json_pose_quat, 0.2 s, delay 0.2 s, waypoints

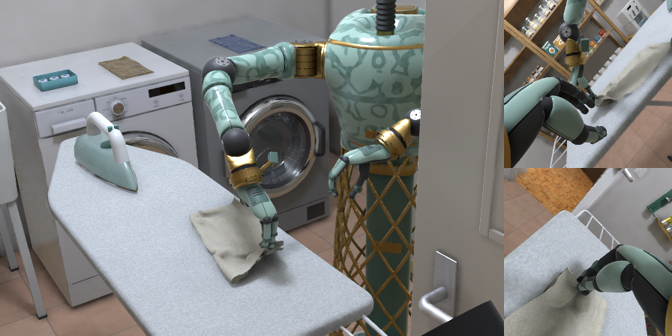R 502 -154 931, 0 0 -100, 75 66 0, 0, tips 12 39 105, 17 46 107, 4 36 103. L 367 -32 986, 27 -31 -91, -57 71 -41, 32, tips 13 -17 105, 18 -62 106, 3 -62 105. Camera 1613 223 1642, -85 -30 -42, -31 95 -6
{"right": {"position": [0.502, -0.154, 0.931], "rotation": [0.002, -0.415, -0.910, 0.002], "gripper": 0.000, "thumb": [0.012, 0.039, 0.105], "index": [0.017, 0.046, 0.107], "middle": [0.004, 0.036, 0.103]}, "left": {"position": [0.367, -0.032, 0.986], "rotation": [0.076, -0.326, 0.922, -0.193], "gripper": 0.032, "thumb": [0.013, -0.017, 0.105], "index": [0.018, -0.062, 0.106], "middle": [0.003, -0.062, 0.105]}}

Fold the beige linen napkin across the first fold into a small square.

{"right": {"position": [0.465, -0.182, 0.985], "rotation": [-0.001, -0.533, -0.846, -0.002], "thumb": [0.015, 0.061, 0.095], "index": [0.016, 0.029, 0.099], "middle": [0.004, 0.033, 0.101]}, "left": {"position": [0.366, -0.031, 0.986], "rotation": [0.076, -0.328, 0.922, -0.191], "thumb": [0.013, -0.017, 0.104]}}
